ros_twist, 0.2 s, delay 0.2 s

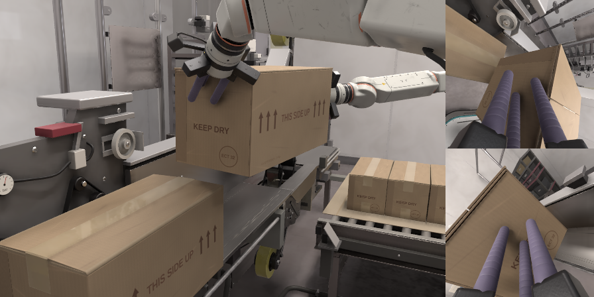R 628 -189 386, 68 73 -2, 73 -68 -3, 37. L 692 280 434, 60 -48 -63, 38 -53 76, 38. Camera 280 1019 513, 43 -87 -23, -90 -44 0

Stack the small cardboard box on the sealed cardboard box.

right_twist: {linear: {x: 0.069, y: 0.167, z: -0.008}, angular: {x: 0.03, y: -0.01, z: 0.11}}
right_gripper: {position: 0.041}
left_twist: {linear: {x: 0.031, y: 0.162, z: -0.007}, angular: {x: 0.05, y: -0.03, z: 0.14}}
left_gripper: {position: 0.041}
